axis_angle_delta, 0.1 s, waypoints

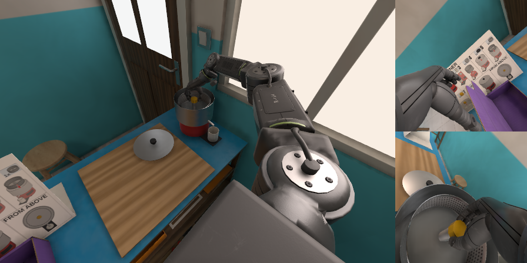R 566 -525 200, 0 0 -100, 79 61 0, 31, tips 12 17 105, 17 60 106, 3 60 106, -11 61 102, -23 64 92. L 451 346 364, 0 0 -100, -100 0 0, 81, tips 13 10 103, 18 -89 104, 3 -90 105, -11 -90 102, -24 -88 86. Base. Head -47 47. Camera 108 -59 666, 46 -50 -73, -73 -68 0

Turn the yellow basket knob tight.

right position: 0.0 0.0 0.0; rotation: 0.01 0.02 -1.00 2.4; gripper: 1.4; thumb: 0.0 0.4 0.0; index: 0.0 -0.4 0.0; middle: 0.0 -0.4 0.0; ring: 0.0 -0.4 0.0; little: 0.0 -0.3 0.0
left position: 0.0 0.0 0.0; rotation: -0.29 -0.95 -0.09 0.1
base: 0.0 0.0 0.0
head: 0.4 0.0
